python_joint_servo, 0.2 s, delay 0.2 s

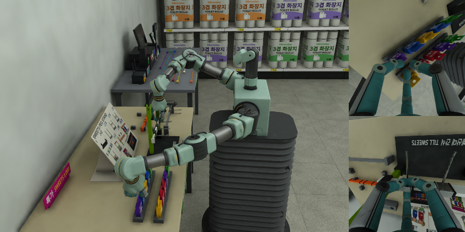R joints 117 10 -120 87 141 -95 32, 525 -74 165, 4 -21 -98, 46 87 -17, 7, tips 0 -6 145, 5 3 145, -19 11 146. L joints 97 59 -106 32 -97 124 -156, 497 558 132, 3 -49 -87, 5 -87 49, 15, tips 0 16 146, 13 -7 146, -13 -8 146. Torso joints 262. Base. Camera 128 1670 1052, 16 -89 -44, -99 -16 -3
right.servo_j([2.047, 0.174, -2.093, 1.516, 2.463, -1.660, 0.558])
right.gripper.move(0.007)
right.move_thumb(0.000, -0.006, 0.145)
right.move_index(0.005, 0.003, 0.145)
right.move_middle(-0.019, 0.011, 0.146)
left.servo_j([1.695, 1.028, -1.842, 0.553, -1.684, 2.165, -2.719])
left.gripper.move(0.015)
left.move_thumb(0.000, 0.016, 0.146)
left.move_index(0.013, -0.007, 0.146)
left.move_middle(-0.013, -0.008, 0.146)
torso.move(0.262)
base.move(0.000, 0.000, 0.000)

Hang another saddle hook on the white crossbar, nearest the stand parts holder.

right.servo_j([2.038, 0.175, -2.095, 1.520, 2.451, -1.652, 0.560])
right.gripper.move(0.025)
right.move_thumb(0.000, 0.019, 0.127)
right.move_index(-0.025, -0.015, 0.116)
right.move_middle(0.015, -0.008, 0.122)
left.servo_j([1.694, 1.025, -1.843, 0.548, -1.684, 2.167, -2.723])
left.move_thumb(0.000, 0.016, 0.147)
left.move_index(0.014, -0.008, 0.147)
left.move_middle(-0.014, -0.008, 0.147)
